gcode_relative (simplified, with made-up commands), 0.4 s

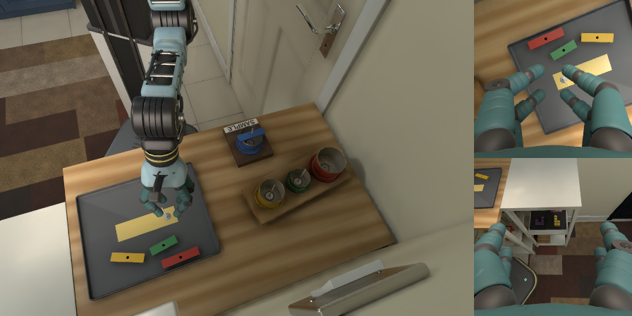R 391 -289 248, 60 48 -65, 59 -81 -5, 112, tips 19 -66 131, 19 66 131, -19 66 131, -19 -66 131. L 400 362 138, 38 11 -92, 25 -97 -1, 20, tips 19 18 131, 19 -18 131, -19 -18 131, -19 18 131. Base. Camera 546 514 734, -45 -7 -89, -27 96 6

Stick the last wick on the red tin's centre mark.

T2 G91 G1 X7.2 Y-12.3 Z-14.7 A-0.4 B-0.3 C-0.4 S19.5
